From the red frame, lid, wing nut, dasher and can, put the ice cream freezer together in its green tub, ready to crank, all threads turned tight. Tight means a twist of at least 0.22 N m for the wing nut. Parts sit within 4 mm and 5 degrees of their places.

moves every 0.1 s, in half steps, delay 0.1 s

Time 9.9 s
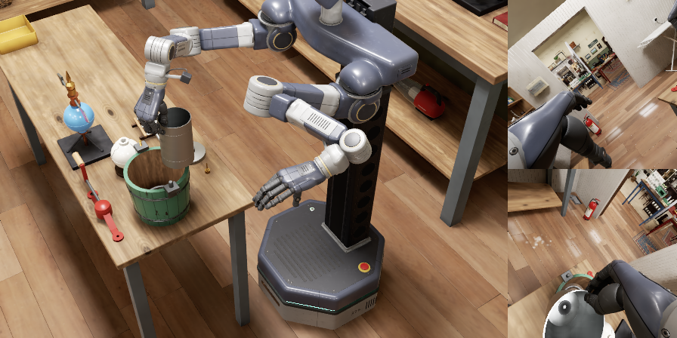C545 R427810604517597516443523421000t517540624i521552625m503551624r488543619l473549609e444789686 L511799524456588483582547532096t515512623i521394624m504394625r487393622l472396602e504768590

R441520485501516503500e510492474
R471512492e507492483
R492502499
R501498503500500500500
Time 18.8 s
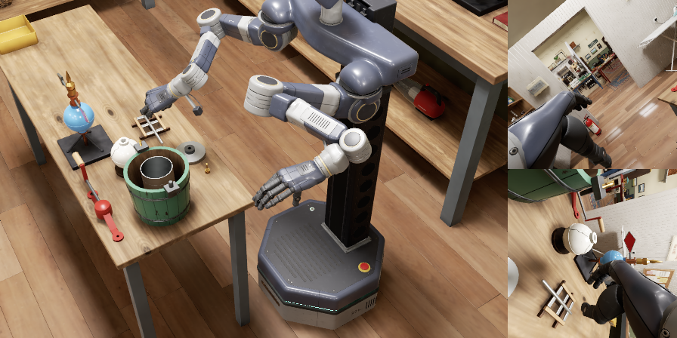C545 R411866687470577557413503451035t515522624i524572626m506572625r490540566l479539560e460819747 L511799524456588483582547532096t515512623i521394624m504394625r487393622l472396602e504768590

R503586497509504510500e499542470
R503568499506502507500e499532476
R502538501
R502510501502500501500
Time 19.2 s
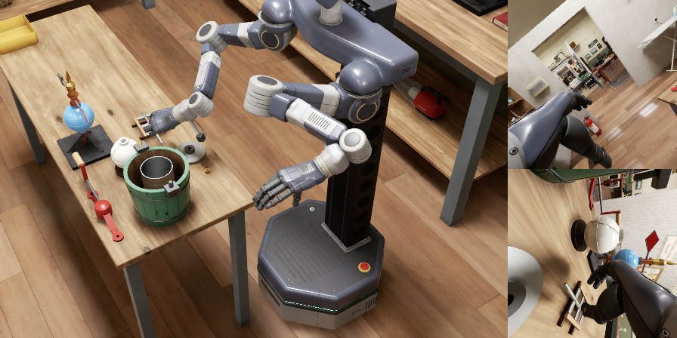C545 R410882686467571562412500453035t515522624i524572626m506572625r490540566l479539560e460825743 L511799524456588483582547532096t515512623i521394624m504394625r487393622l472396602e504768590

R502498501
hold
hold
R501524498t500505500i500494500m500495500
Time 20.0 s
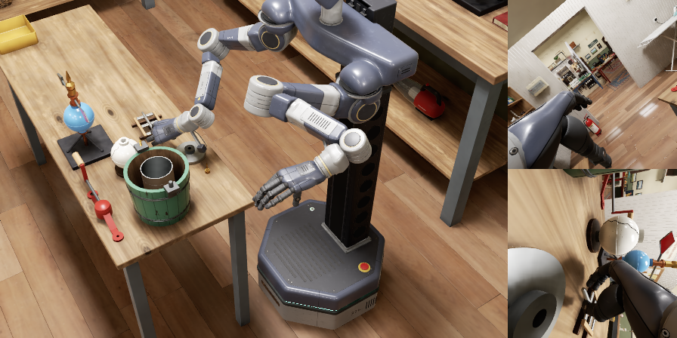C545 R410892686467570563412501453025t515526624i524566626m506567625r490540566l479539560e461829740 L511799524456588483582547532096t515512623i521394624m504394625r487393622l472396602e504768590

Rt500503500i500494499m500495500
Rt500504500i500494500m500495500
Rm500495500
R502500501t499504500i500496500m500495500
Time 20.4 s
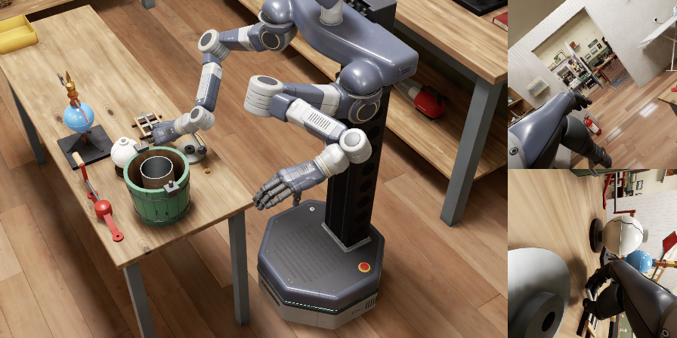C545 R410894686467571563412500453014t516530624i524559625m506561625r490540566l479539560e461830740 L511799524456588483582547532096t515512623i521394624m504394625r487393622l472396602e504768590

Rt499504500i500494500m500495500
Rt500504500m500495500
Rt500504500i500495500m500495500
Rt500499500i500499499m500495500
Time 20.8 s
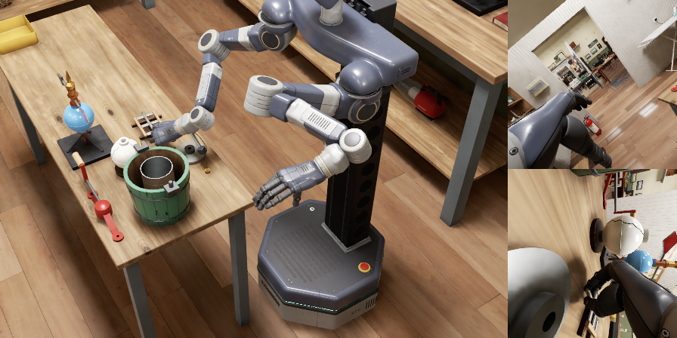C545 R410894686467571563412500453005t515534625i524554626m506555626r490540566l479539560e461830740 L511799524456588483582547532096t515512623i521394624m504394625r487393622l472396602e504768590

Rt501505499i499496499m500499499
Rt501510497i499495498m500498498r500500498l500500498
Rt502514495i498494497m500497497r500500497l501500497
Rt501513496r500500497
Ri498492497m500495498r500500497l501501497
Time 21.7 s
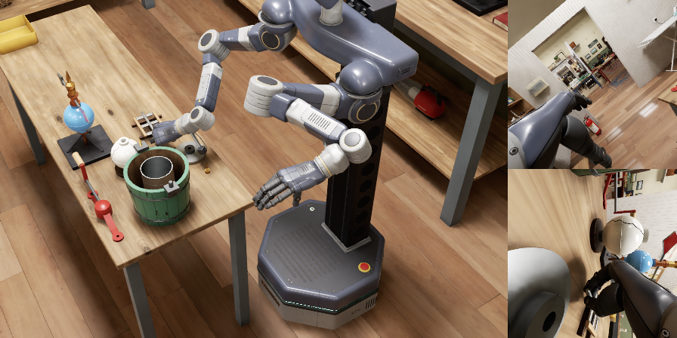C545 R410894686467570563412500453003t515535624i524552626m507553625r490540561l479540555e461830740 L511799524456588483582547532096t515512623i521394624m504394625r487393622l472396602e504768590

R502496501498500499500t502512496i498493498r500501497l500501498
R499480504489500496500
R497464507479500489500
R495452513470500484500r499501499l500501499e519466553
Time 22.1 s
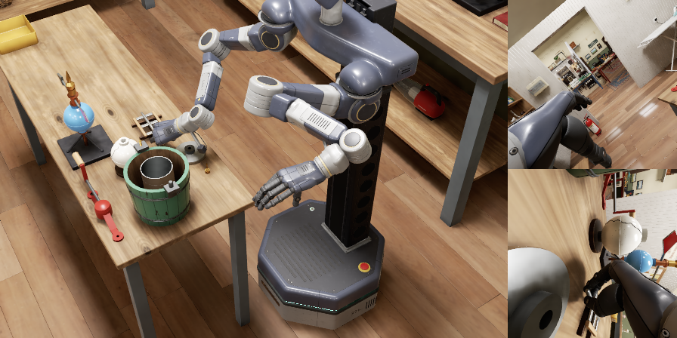C545 R410892686468573560412500452003t515535624i525553626m507553625r490541558l479541552e462830742 L511799524456588483582547532096t515512623i521394624m504394625r487393622l472396602e504768590

R493446517466500482500e524460557
R492442520466500482500
R490444524466500482500m499496498r500501499l500500499
R487444527466500482500
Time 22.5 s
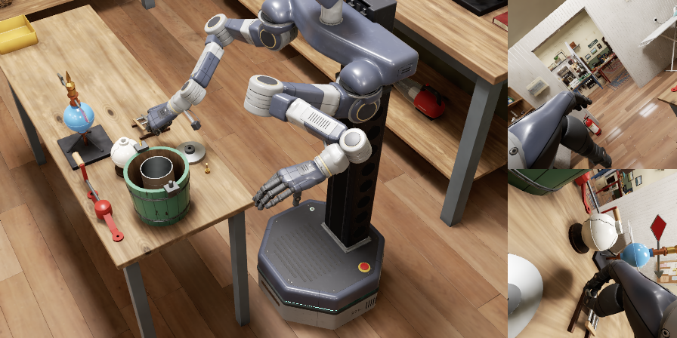C545 R409882689478589541412500453003t515535624i525552626m507553625r490541557l478542552e467822754 L511799524456588483582547532096t515512623i521394624m504394625r487393622l472396602e504768590

R485444531466500482500
R484446534464500481500
R482450538465500479500
R480452539467500480500
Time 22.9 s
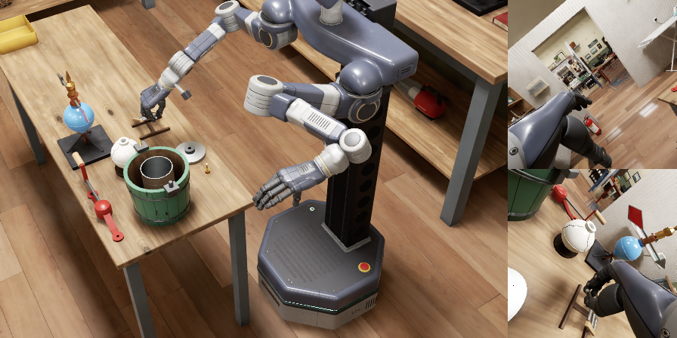C545 R406870694491598516412500452003t515535624i525552626m506553625r490542556l478542551e476815765 L511799524456588483582547532096t515512623i521394624m504394625r487393622l472396602e504768590

R479456541466500482500
R478460545464500481500
R476462549464500481500e513506505
R475466550466500482500
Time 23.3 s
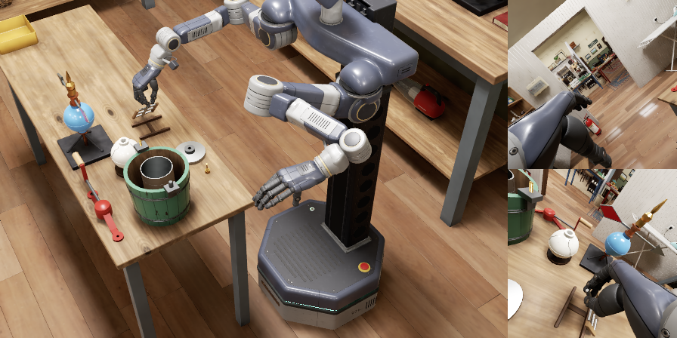C545 R401860704507599487412500453003t515535624i525552626m506553625r490542556l478542551e483812770 L511799524456588483582547532096t515512623i521394624m504394625r487393622l472396602e504768590

R475470552466500482500
R475476552465500479500
R472480553467500480500
R472482553466500482500
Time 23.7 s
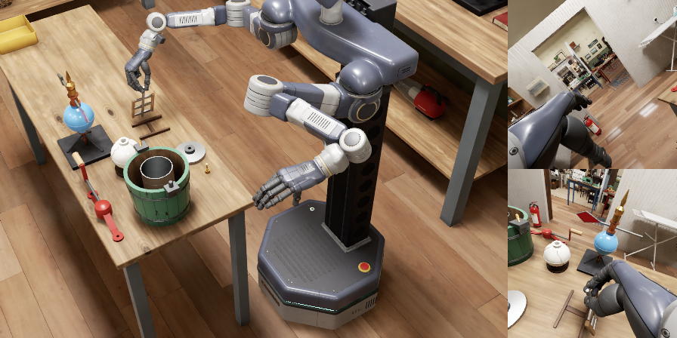C545 R396854713519592465412500453003t515535624i525552626m506553625r490542556l478542551e482815768 L511799524456588483582547532096t515512623i521394624m504394625r487393622l472396602e504768590

R474486554468500483500i497492497r500501500
R477488547472500484500
R483490536479500489500
R492494520488500493500
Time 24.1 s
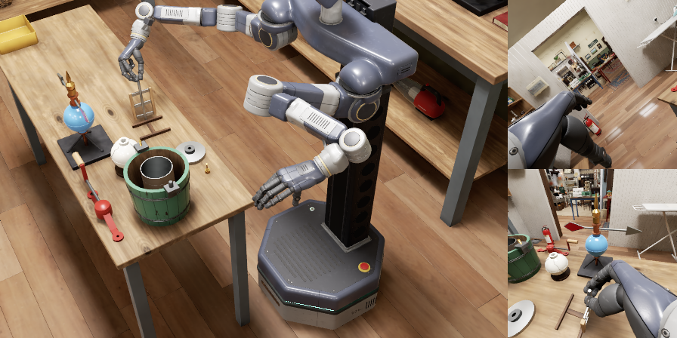C545 R390851724530577444412500453002t514535624i524552626m506554625r490543556l478542551e473816762 L511799525456588483582547532096t515512623i521394624m504394625r487393622l472396602e504768590

hold
hold
R504496501
R504490501e503490503
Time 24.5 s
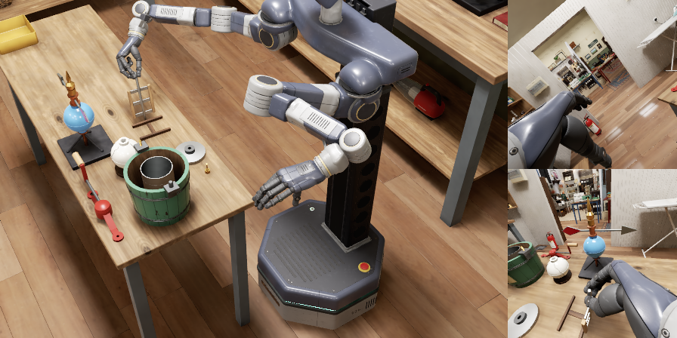C545 R388850726533573440412500452002t514535624i524552626m506554625r490543556l478542551e470815760 L511799524456588483582547532096t515512623i521394624m504394625r487393622l472396602e504768590

R503464499e499476508
R503432497
R509412484502502501500
R513408467502504501500
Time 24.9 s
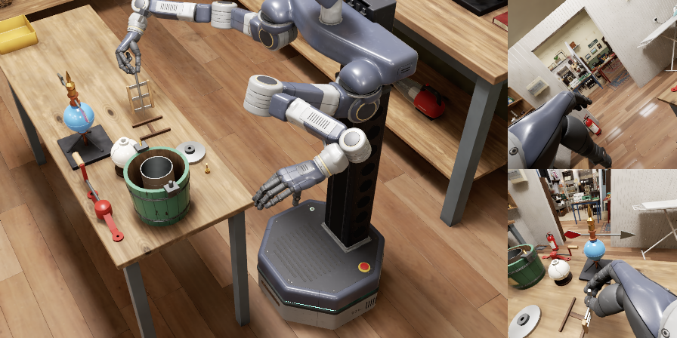C545 R388841726532573440412500453002t514535624i524552626m506554625r490543556l478542551e471810763 L511799525456588483582547532096t515512623i521394624m504394625r487393622l472396602e504768590

R519420443500504500500e517476518
R524436424500504500500
R527448412500504500500t504512496
R529452408500504500500e506486507
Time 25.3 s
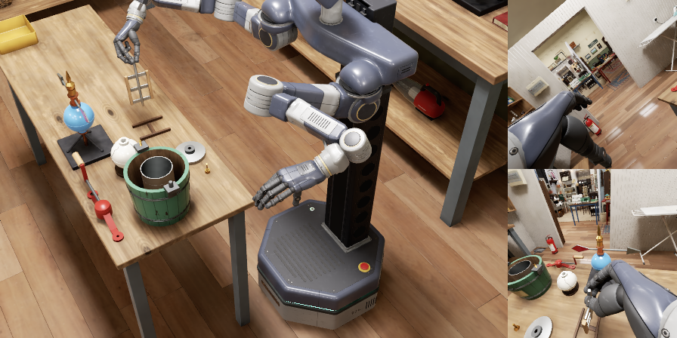C545 R392826715531574440411501455002t514535624i524552626m506554625r490543556l478542551e474806766 L511799525456588483582547532096t515512623i521394624m504394625r487393622l472396602e504768590

R529456406500504500500e499484502
R529458406500504500500e496478500
R529458406e487472495
R529460406500504500500
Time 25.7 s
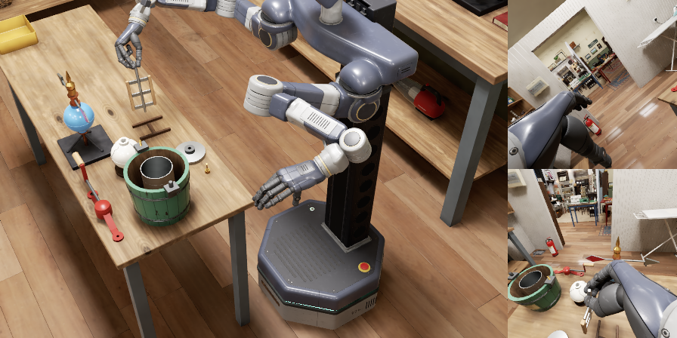C545 R397817694529574440409501458002t515535624i524552626m506553625r490543556l478542551e474802767 L511799524456588483582547532096t515512623i521394624m504394625r487393622l472396602e504768590

R527458405
R529460406500504500500e473460482
R529458406e472450478
R530458404502504501500e468454472
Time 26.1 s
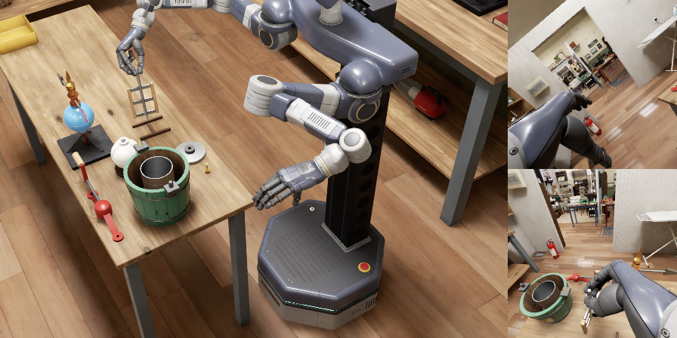C545 R403809674527575440408501460002t515535624i524552626m506553625r490543556l478542551e470795764 L511799524456588483582547532096t515512623i521394624m504394625r487393622l472396602e504768590

R530458404e465452464
R529460406500504500500e465446458
R529460408500504500500e462458450
R529458406500504500500e453484440
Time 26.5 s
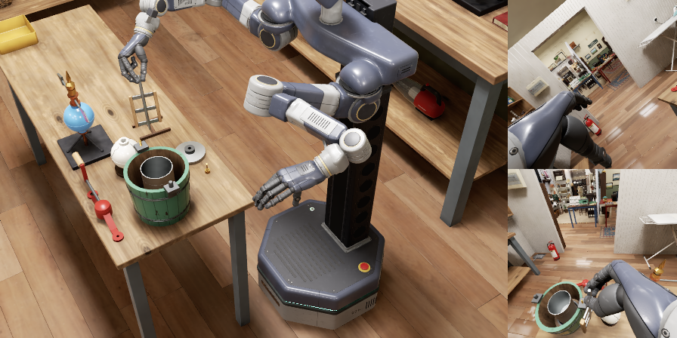C545 R408801653526576440407502462002t515535624i524552626m506553625r490543556l478542551e463783756 L511799524456588483582547532096t515512623i521394624m504394625r487393622l472396602e504768590

R531460407500504500500e447504429
R529462406500504500500e446514420
R527466405500504500500e447518407
R529474406500504500500e457508409
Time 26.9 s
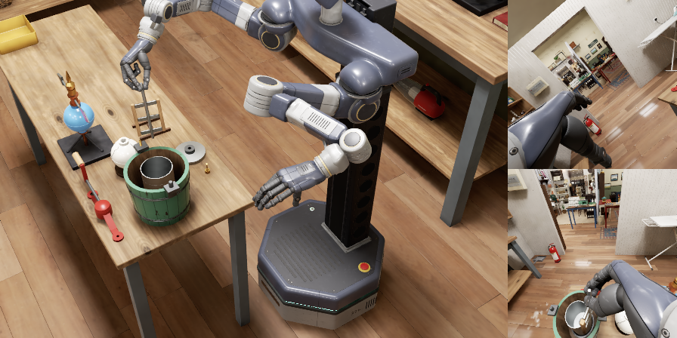C545 R414792632524576440406502465002t515535624i524552626m506553625r490543556l478542551e452782742 L511799524456588483582547532096t515512623i521394624m504394625r487393622l472396602e504768590

R527504418500506500500
R521534437502506501500
R513552467t502512496
R506554491
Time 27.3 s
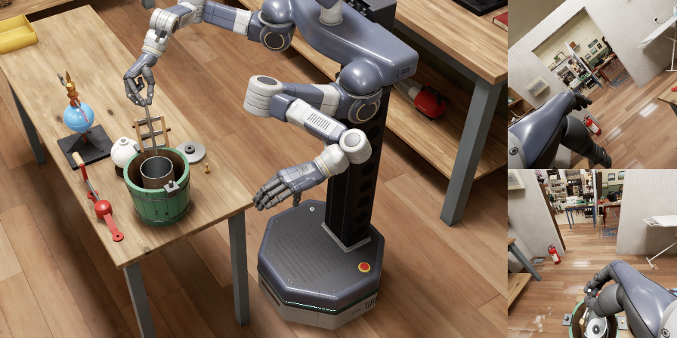C545 R419793614522577440405503468002t515535624i524552626m506553625r490543556l478542551e445783726 L511799524456588483582547532096t515512623i521394624m504394625r487393622l472396602e504768590

R503536503
hold
R503498503
hold
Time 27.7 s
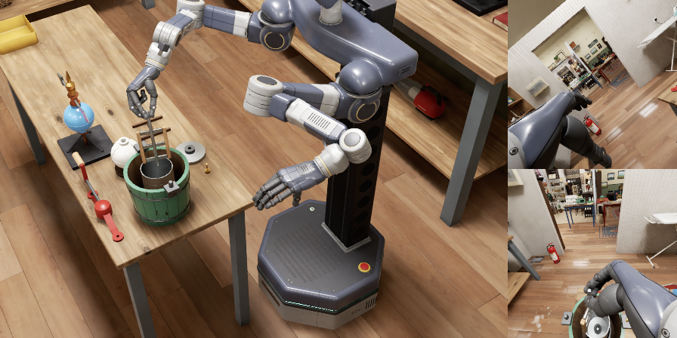C545 R419801612522577439405502469002t515535624i524552626m506553625r490543556l478542551e445787726 L511799524456588483582547532096t515512623i521394624m504394625r487393622l472396602e504768590

hold
hold
hold
R499512504506500502500e501490498
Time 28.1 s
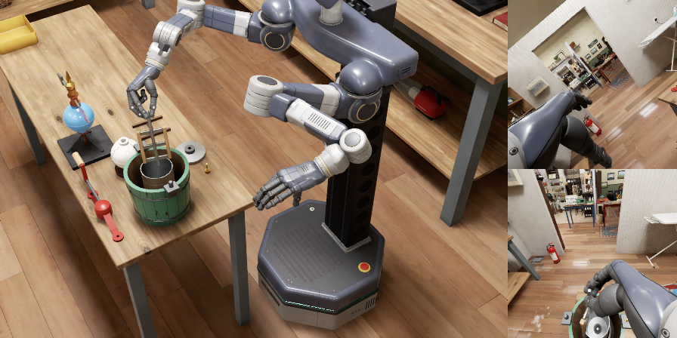C545 R419801612522577440405502469002t515535624i524552626m506553625r490543556l478542551e445787726 L511799524456588483582547532096t515512623i521394624m504394625r487393622l472396602e504768590

R498526506509500506500
R497530507510500506500
R497528507511500504500
R500516504
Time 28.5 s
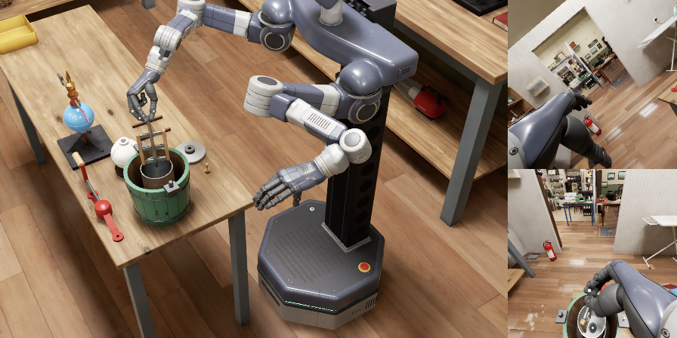C545 R418806613520581444405501469002t515535624i524552626m506553625r490543556l478542551e445786726 L511799524456588483582547532096t515512623i521394624m504394625r487393622l472396602e504768590

hold
R502498501
hold
hold
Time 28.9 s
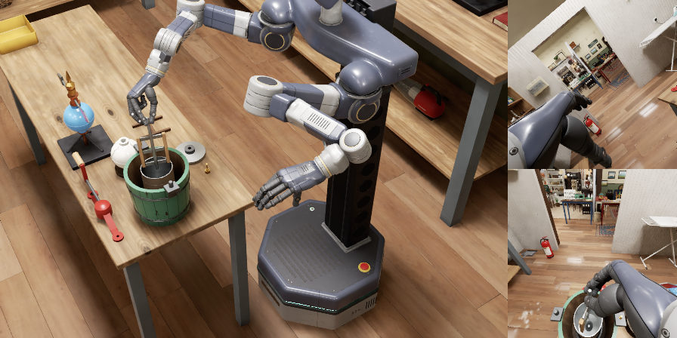C545 R418809614519582446405501469002t515535624i524552626m506554625r490543556l478542551e445787726 L511799524456588483582547532096t515512623i521394624m504394625r487393622l472396602e504768590

hold
R502506501
R500514500
R500520500
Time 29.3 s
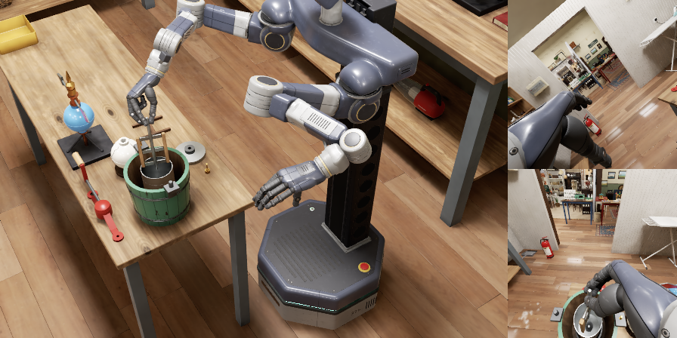C545 R418809614519582446405501469002t515535624i524552626m506554625r490543556l478542551e445787726 L511799524456588483582547532096t515512623i521394624m504394625r487393622l472396602e504768590

R503524499
R504538500501500503500e499516502
R504554500e499520497
R504566500503502503500e498528499
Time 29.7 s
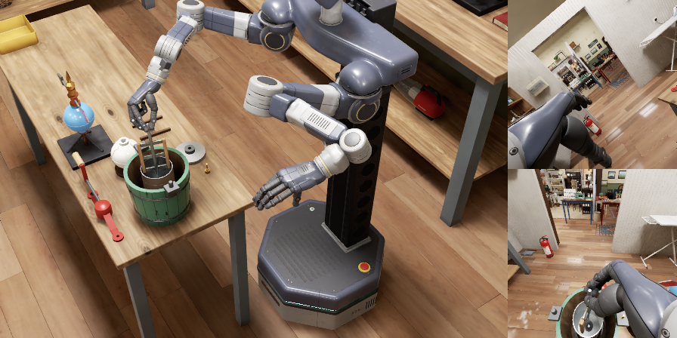C545 R418816613518583447405501469002t515535624i524552626m506554625r490543556l478542551e444790726 L511799524456588483582547532096t515512623i521394624m504394625r487393622l472396602e504768590

R504572500503502503500e500534496
R505574498501500503500e501538498
R505574498501500503500e501540496
R504562501e501532496
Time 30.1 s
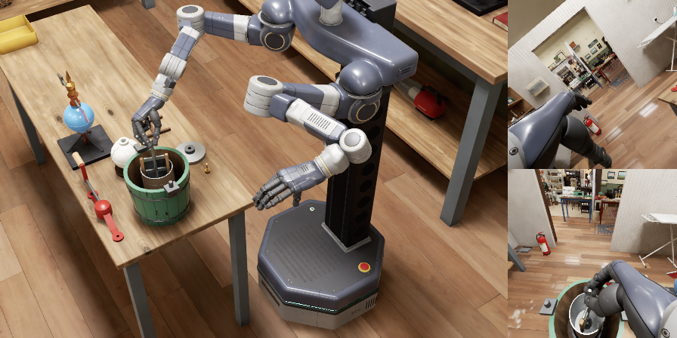C545 R418832613516584448405500469002t515535624i524552626m506554625r490543556l478542551e444797726 L511799524456588483582547532096t515512623i521394624m504394625r487393622l472396602e504768590

R504548501
R502534501
R501526503
R501512503
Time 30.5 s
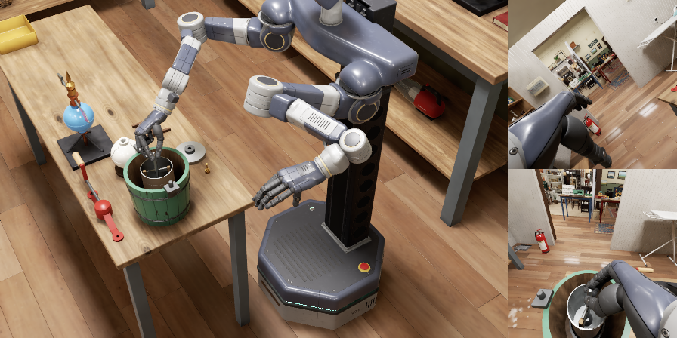C545 R418844613516584448405499469002t515536624i524552626m506553625r490543556l478542551e445804726 L511799524456588483582547532096t515512623i521394624m504394625r487393622l472396602e504768590

hold
R502498501
hold
hold
Rt501506498i499496498m500498499
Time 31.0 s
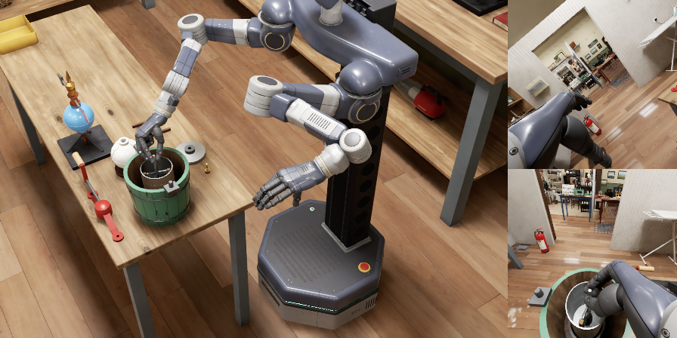C545 R418846613516584448405499470002t515536624i524552626m506553625r490543556l478542551e445805726 L511799524456588483582547532096t515512623i521394624m504394625r487393622l472396602e504768590

R504498501t500501500i500499500m500499500
Rt500499500i500502500m500502500
Rt500497500i500503500m500503500
Rt500496500i500506501m500505500
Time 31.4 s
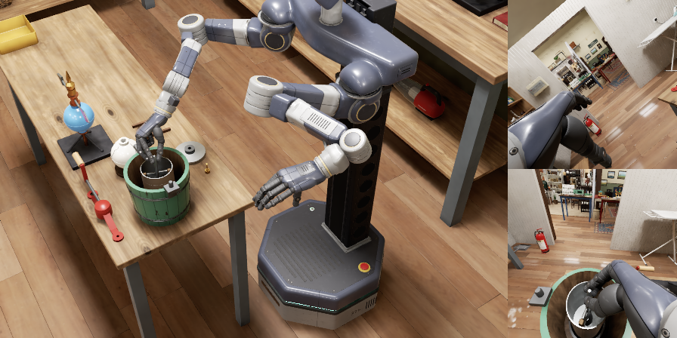C545 R419846613516584448405499470005t514533624i524553626m506554625r490543556l478542551e445805726 L511799524456588483582547532096t515512623i521394624m504394625r487393622l472396602e504768590

Rt501493500i501513499m500509500r500499502l500499501
Rt501488500i501521498m500513501r500498504l501497503
Rt501492500i500515499m500510500r500499503l501498505
Rt500498500i500507499r500499506
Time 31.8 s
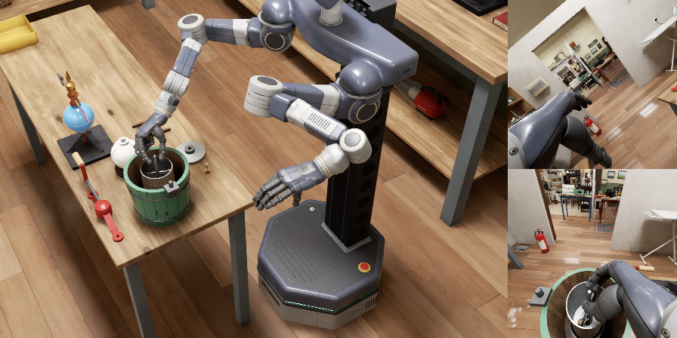C545 R418846613516584448405499470028t515523625i524567625m506566626r490541559l478539553e445805726 L511799524456588483582547532096t515512623i521394624m504394625r487393622l472396602e504768590

Rt500502500
R502484501r500499505l500501503
R502460501i500499500r500500502
R502444501r500500502l500500502e495466496
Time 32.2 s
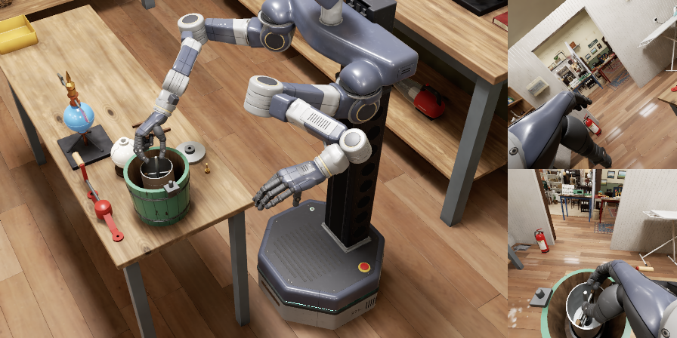C545 R418843613516584448405499470030t515524624i524570625m506569625r490540565l478540557e445805726 L511799524456588483582547532096t515512623i521394624m504394625r487393622l472396602e504768590

R502442501e495462496
R503456499l500500501e496472494
R504480501l501500501
R502494501
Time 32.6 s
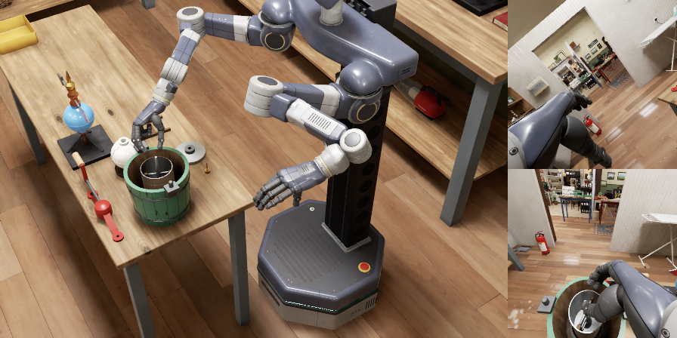C545 R418833613516584448405499470030t515524624i524569625m506569625r490540566l478540559e444798726 L511799524456588483582547532096t515512623i521394624m504394625r487393622l472396602e504768590

hold
hold
Rt500499500i500502501
Rt500492501i499511502m500493496
Rt500479502i497524502m499479478
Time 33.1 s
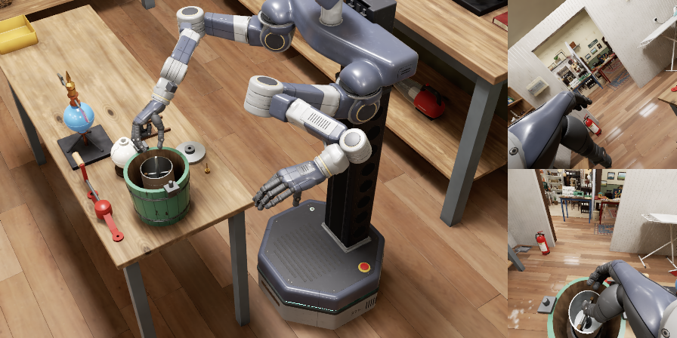C545 R418833613516584448405499470031t515523625i524571626m506569625r490541566l479540559e444798726 L511799524456588483582547532096t515512623i521394624m504394625r487393622l472396602e504768590

Rt500470500i493530499m499477463
Rt500473497i493524496m500486460
Ri494513496
Rt500493498m501498489
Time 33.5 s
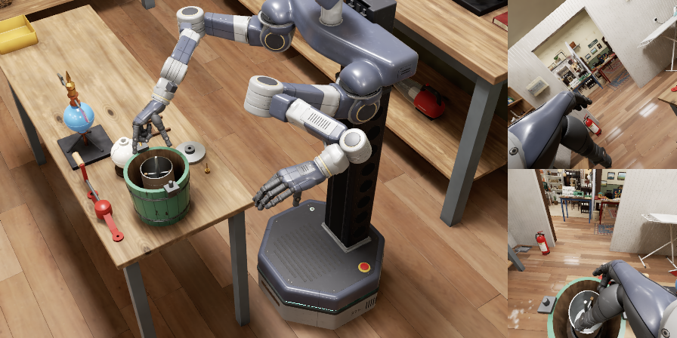C545 R418833613516584448405499470066t515492624i517603625m505545583r490541566l479540559e444798726 L511799524456588483582547532096t515512623i521394624m504394625r487393622l472396602e504768590

Rm501499494
hold
hold
R512502524507500509500t500507501i500486502
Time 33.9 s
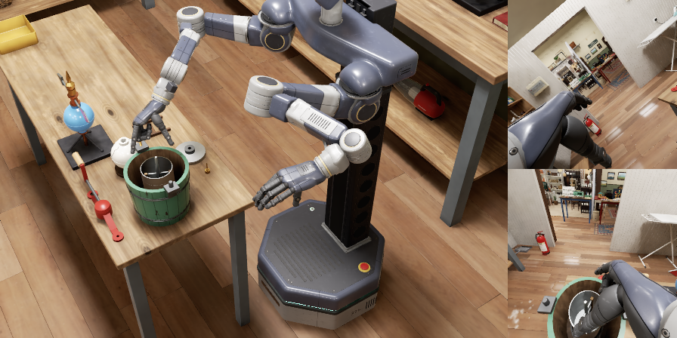C545 R418833613516584448405499470072t515488623i515606623m506544574r490541566l479540559e444798726 L511799524456588483582547532096t515512623i521394624m504394625r487393622l472396602e504768590

R522504548513500520500t500511501i500482502
R528506565517502526500t500513501i500484501
R530508575518502529500t500513500i500490500e516478545
R532510582523500529500t500512500i500496500e520470551
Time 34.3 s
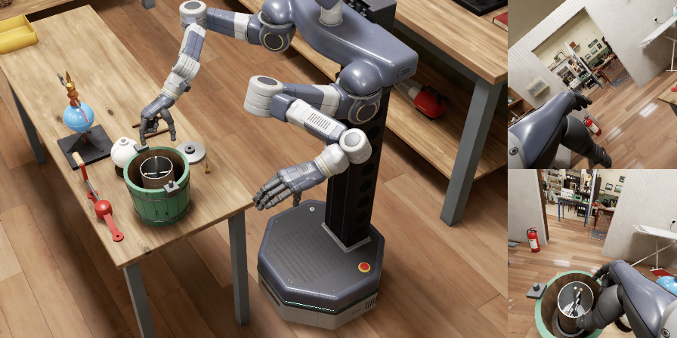C545 R422835624502590457406488470050t515500624i515588625m506544574r490541566l479540559e446796732 L511799524456588483582547532096t515512623i521394624m504394625r487393622l472396602e504768590

R534512587526498526500t500503500i500497500e524470553
R534512591526496521500t500506500i500492500m500500498r500500498l500500499e531472551
R535512594528494516500t500501500i500499500m500499500r500499500l500499500e537466554
R533512593530492506500t500507500i500495500m500500499r500500499e542460551
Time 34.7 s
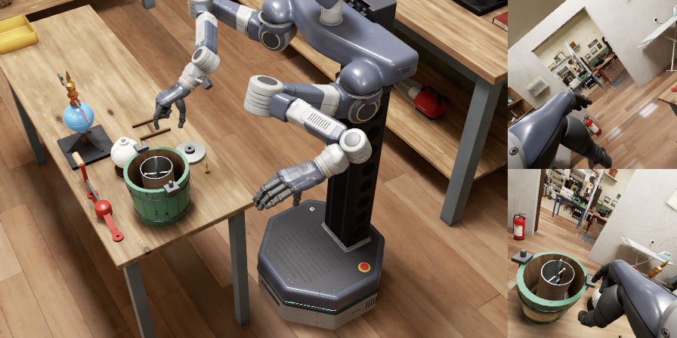C545 R429837644485596475410476464038t515509624i515580626m506544573r490540565l479540559e452789744 L511799524456588483582547532096t515512623i521394624m504394625r487393622l472396602e504768590

R532514591531490498500t500501500i500503500m500500501r500500501l500500501e547452549
R528520580533490492500
R524532570534490490500t500498500e527480524
R521550556535488495500e507514509
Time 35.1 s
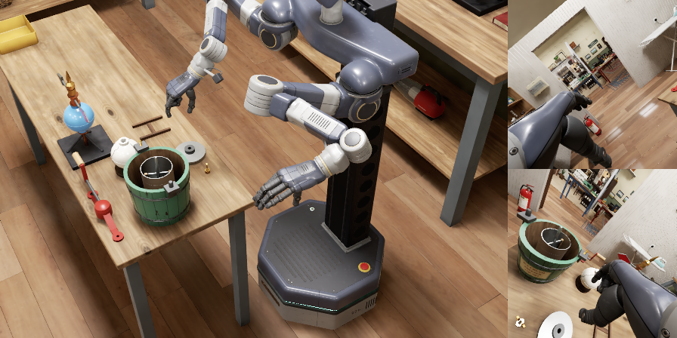C545 R435842664488599497412488454037t515511624i515582626m506544574r490540566l479539559e462780755 L511799524456588483582547532096t515512623i521394624m504394625r487393622l472396602e504768590

R518568542534488501500e484520485
R512584524534490507500
R508596512532490513500
R506602502527490518500
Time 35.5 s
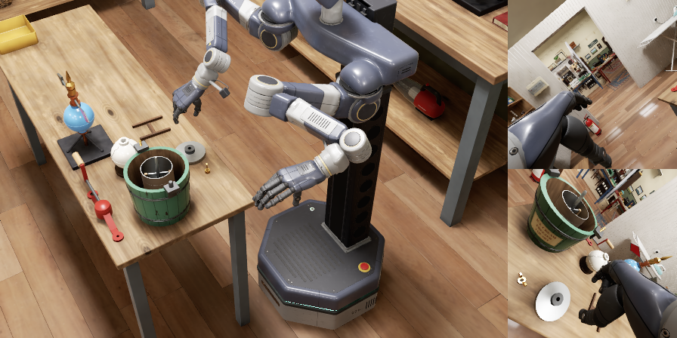C545 R438858673485597521417500445038t515510624i515583626m506544574r490540566l479539560e460784753 L511799524456588483582547532096t515512623i521394624m504394625r487393622l472396602e504768590

R507602499525490519500e450568426 Le500500500
R506588496520492515500e463558437
R503566497513494510500e479548455
R504534500507498505500e490526477
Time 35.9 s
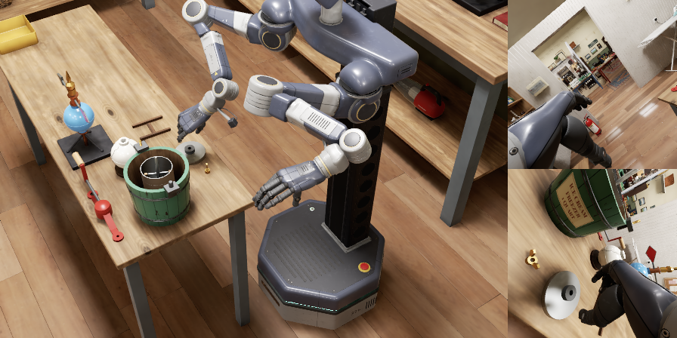C545 R438878673473589536421500439038t515510624i515583626m506544574r490540566l479539560e450797739 L511799524456588483582547532096t515512623i521394624m504394625r487393622l472396602e504768590

R504508501501500503500
hold
hold
hold
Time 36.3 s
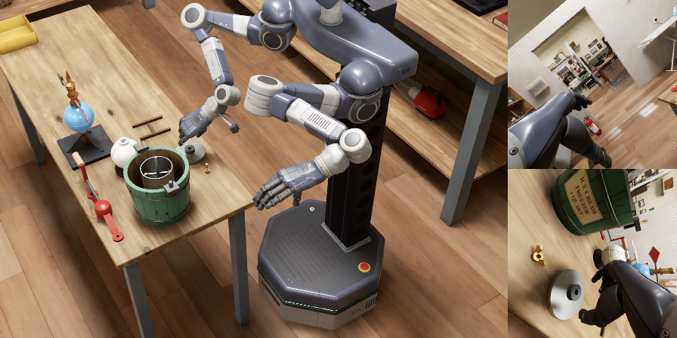C545 R439881673471588537421500439038t515510624i515583626m506544574r490540566l479539560e449801736 L511799524456588483582547532096t515512623i521394624m504394625r487393622l472396602e504768590

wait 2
R498526499t500505500i500495500
R494552500
R496552500t500505500i500495500
R500536500t500504500i500495500
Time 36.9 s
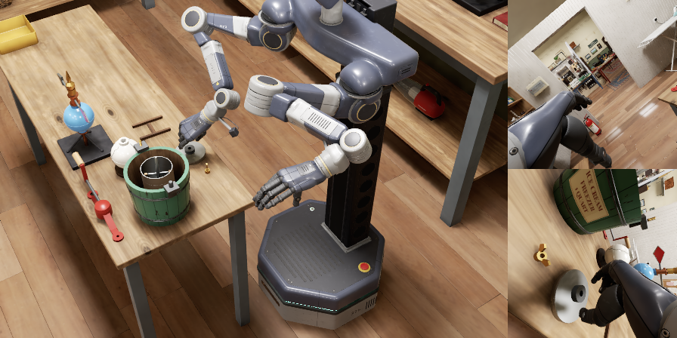C545 R438887673471588537421500439033t515513624i515579626m506544574r490540566l479539560e449805736 L511799524456588483582547532096t515512623i521394624m504394625r487393622l472396602e504768590

R504518501t500504500i500495500e499508493
Rt500504500i500494500
Rt500504500i500494500
Rt500504500i500494500
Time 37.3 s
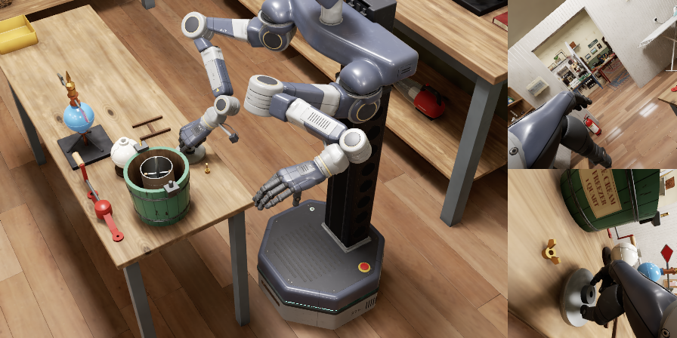C545 R438892673471588537421500439025t515518624i515573626m506544574r490540566l479539560e449808735 L511799524456588483582547532096t515512623i521394624m504394625r487393622l472396602e504768590

Rt500504500i500494500
Rt500505500i500499500
Rt500501500i500497500
Rt500508498i501490497m500500499r500500499l500500499
